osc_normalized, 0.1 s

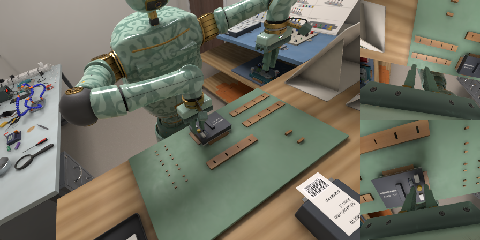R 428 -49 65, -1 -1 -100, 0 -100 1, 21. L 433 280 179, 0 0 -100, -1 -100 0, 20. Base. Camera 822 -239 533, -69 23 -68, 48 86 -20

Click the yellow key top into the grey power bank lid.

[-0.007, -0.075, 0.075, 0.000, 0.000, 0.000, 0.62, 0.000, 0.000, 0.000, 0.000, 0.000, 0.000, 0.64, 0.000, 0.000, 0.000]
